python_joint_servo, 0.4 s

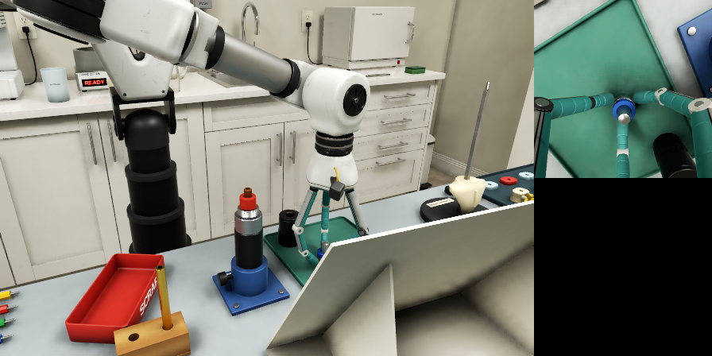R joints 88 -11 -114 90 86 -67 -110, 429 237 20, 0 0 -100, -84 -54 0, 28, tips 0 -19 198, 19 10 199, -18 10 198. Torso joints 377. Base. Camera 927 -98 432, -84 37 -40, 40 91 0
arm.servo_j([1.540, -0.186, -1.985, 1.574, 1.507, -1.172, -1.922])
arm.gripper.move(0.028)
arm.move_thumb(0.000, -0.019, 0.198)
arm.move_index(0.019, 0.010, 0.199)
arm.move_middle(-0.018, 0.010, 0.198)
torso.move(0.377)
base.move(0.000, 0.000, 0.000)

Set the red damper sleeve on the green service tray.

arm.servo_j([1.618, -0.145, -1.908, 1.652, 1.563, -1.233, -1.912])
arm.gripper.move(0.035)
arm.move_thumb(0.000, -0.023, 0.199)
arm.move_index(0.021, 0.012, 0.199)
arm.move_middle(-0.021, 0.013, 0.199)
